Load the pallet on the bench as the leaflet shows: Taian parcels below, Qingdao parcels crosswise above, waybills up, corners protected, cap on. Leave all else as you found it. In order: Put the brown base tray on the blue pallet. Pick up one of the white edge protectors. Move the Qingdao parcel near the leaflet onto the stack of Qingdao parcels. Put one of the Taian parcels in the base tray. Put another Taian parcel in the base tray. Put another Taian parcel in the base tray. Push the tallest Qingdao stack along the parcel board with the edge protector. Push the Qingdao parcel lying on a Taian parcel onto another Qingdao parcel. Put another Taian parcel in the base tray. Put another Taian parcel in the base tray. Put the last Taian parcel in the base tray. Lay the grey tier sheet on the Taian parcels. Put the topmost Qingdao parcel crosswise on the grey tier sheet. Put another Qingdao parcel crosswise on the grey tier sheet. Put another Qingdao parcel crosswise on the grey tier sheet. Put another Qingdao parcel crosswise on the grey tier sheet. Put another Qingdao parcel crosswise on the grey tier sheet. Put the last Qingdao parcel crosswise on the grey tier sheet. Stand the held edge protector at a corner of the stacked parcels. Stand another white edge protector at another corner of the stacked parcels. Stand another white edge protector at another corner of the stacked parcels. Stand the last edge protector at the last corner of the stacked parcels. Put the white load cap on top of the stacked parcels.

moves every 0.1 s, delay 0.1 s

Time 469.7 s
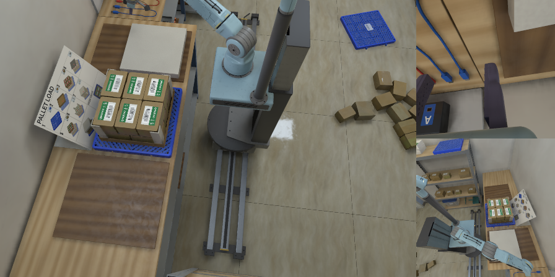C567 R389827587472596502489499401061e465739547

hold
hold
hold
hold
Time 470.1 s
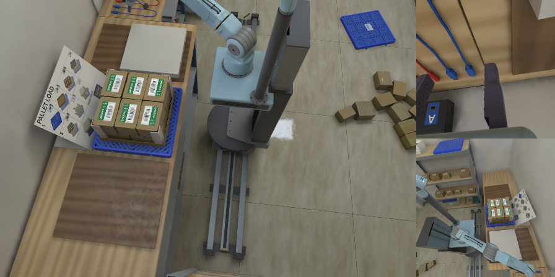C567 R388827590471596503489500401061e464743548

B500502500
B500509500
B500520500
R500500499 B500532500
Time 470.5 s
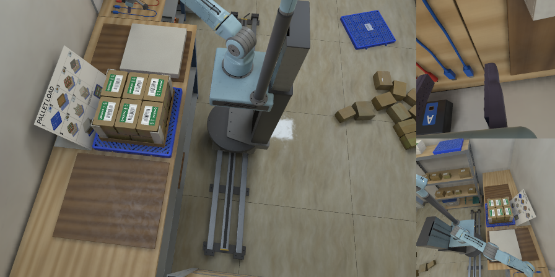C567 R387827588471596503489500401061e464743547

B500543500
B500551501
B500558501
B499560500
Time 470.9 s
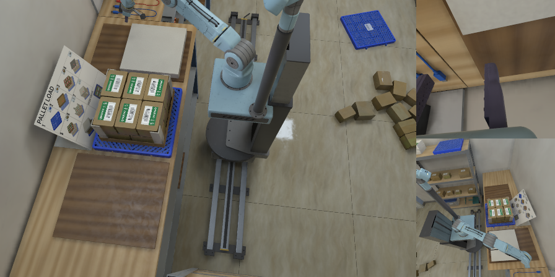C567 R385827568471596503489500401061e462743530

R500500500 B499560500
B500558500
B500554500
B500547500
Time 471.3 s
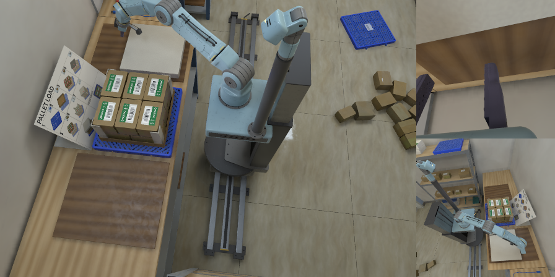C567 R382828541471596503489500401061e459743503

B500537501
B500526501
B500513500
hold
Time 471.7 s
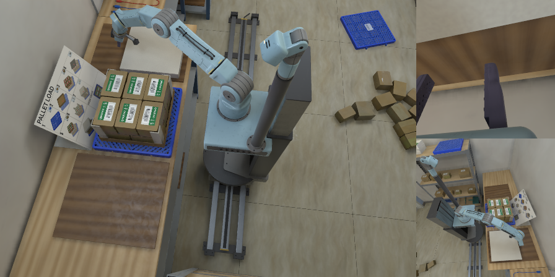C567 R380827526471596503489500401061e456743486

hold
hold
hold
hold
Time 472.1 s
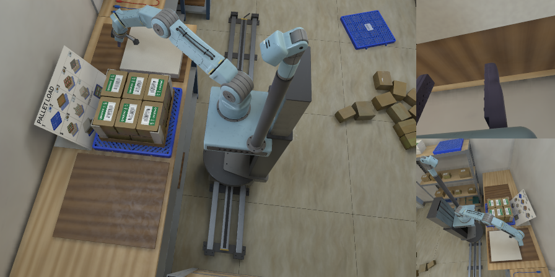C567 R380827527471596503489500401061e457743486

hold
R501513501
R502526502
R505529502
R509521501
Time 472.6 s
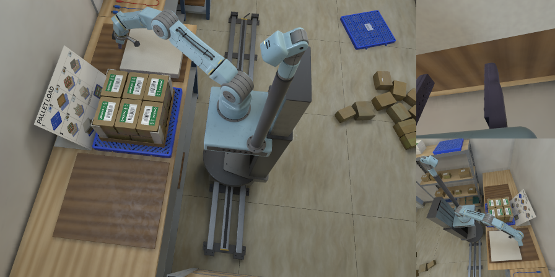C567 R380833527471596503489500401061e456746486

R516511500
R520503499
R523501498
R522500497
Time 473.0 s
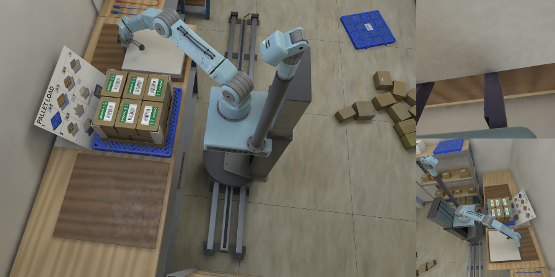C567 R386839527471596503489500401061e458745489

R521500498
R519500498
R513500499
hold
